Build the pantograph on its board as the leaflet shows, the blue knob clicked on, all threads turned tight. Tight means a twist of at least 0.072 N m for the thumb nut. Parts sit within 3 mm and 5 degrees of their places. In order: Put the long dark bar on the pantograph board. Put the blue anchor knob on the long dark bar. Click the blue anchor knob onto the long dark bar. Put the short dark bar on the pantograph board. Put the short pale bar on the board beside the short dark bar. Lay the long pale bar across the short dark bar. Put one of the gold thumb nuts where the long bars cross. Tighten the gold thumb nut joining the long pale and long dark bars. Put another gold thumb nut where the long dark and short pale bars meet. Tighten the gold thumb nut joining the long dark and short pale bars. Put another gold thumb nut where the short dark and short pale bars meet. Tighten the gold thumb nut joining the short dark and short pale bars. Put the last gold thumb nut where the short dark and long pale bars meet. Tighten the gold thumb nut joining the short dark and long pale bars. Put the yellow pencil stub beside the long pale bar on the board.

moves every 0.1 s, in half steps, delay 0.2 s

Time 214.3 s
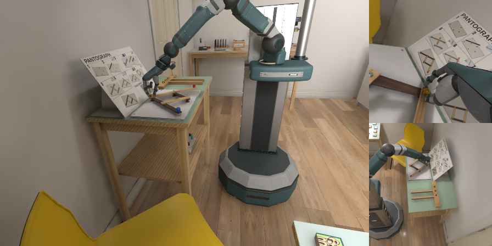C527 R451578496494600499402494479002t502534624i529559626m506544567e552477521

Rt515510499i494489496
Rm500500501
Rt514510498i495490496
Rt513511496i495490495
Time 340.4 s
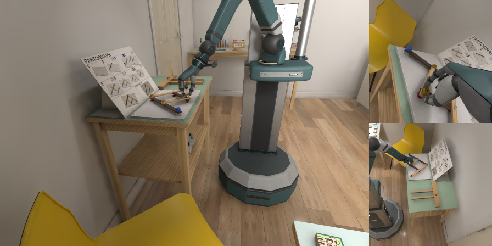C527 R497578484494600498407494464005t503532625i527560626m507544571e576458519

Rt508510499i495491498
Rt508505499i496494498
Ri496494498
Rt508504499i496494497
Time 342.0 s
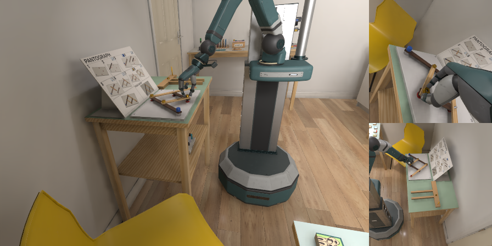C527 R497578484494600498407494464010t515529624i516564626m507544571e576458519

Rt490507500i509493500
Rt498508500i503493499
Rt505510499i497491498
Rt508510499i494490498
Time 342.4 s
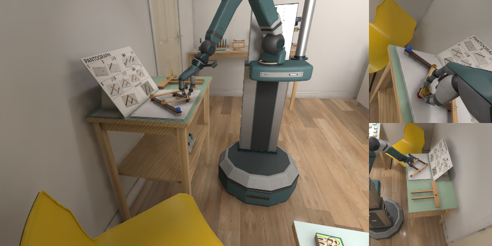C527 R497578484494600498407494464003t502533624i528559626m507544571e576458519

Rt508506499i495493498
Rt508505499i496494498
Rt508505499i496494497
Rt509506498i496494497
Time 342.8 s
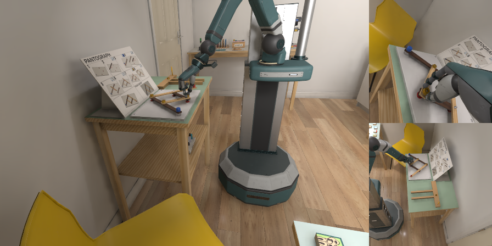C527 R497578484494600498407494464000t505536624i525556626m507544570e576458519

Rt510506498i496494497
Rt510507498i495493497
Rt510508498
Rt509509497i496491497
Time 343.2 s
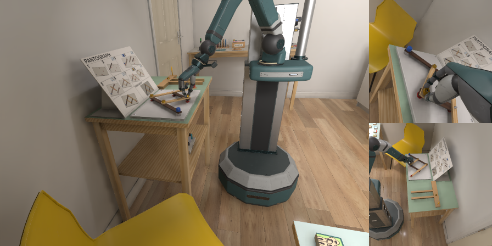C527 R497578484494600498407494464002t508534624i521558626m507544570e576458519

Rt507509497
Rt503499500i499501500
Rt502496500i500504500
Rt501495500i500504500
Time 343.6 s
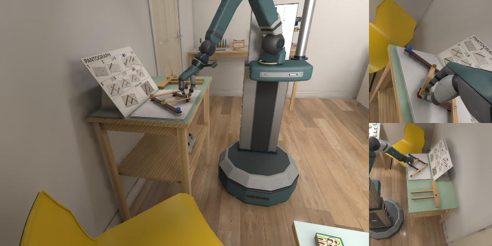C527 R497578484494600498407494464004t516533624i515560626m507544571e576458519

Rt497497500i503503500
Rt491500500i508500500
Rt486504500i511496500
Rt488506500i511494500
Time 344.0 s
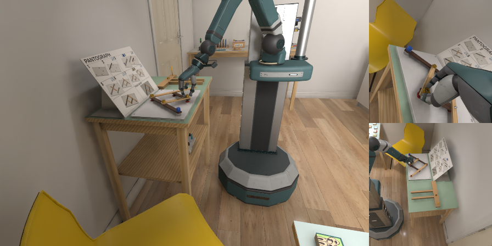C527 R497578484494600498407494464010t515528625i517564626m507544571e576458519

Rt494507499i505493499
Rt502509499i499492498
Rt507510499i495490498
Rt509507500
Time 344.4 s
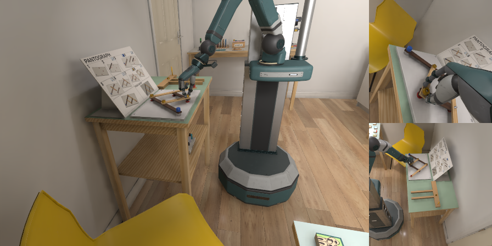C527 R497578484494600498407494464000t503536624i528556625m507544571e576458519

Ri496494499
Rt508504499i496495498
Rt508505498i496495497
Rt509505498i496494497
